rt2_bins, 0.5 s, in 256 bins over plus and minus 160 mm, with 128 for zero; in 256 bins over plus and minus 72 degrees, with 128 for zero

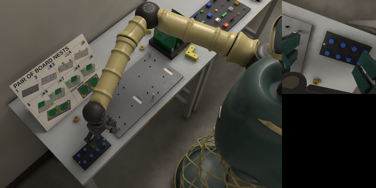R 672 162 113, -1 -2 -100, 44 90 -2, 112. Base. Camera 379 590 1317, 13 -49 -86, -97 -26 0

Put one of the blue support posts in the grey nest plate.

0 133 129 128 130 127 123 0 128 128 128
